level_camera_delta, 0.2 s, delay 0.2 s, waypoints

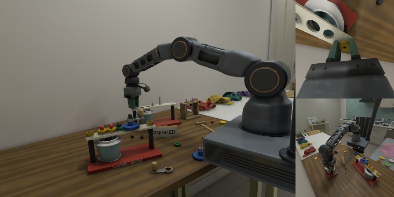R -91 231 1012, 0 100 0, -46 0 -89, 27. Base. Camera 365, -1 19 98, 100 6 0

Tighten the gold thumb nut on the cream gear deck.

R501499500500505500508 B500500500
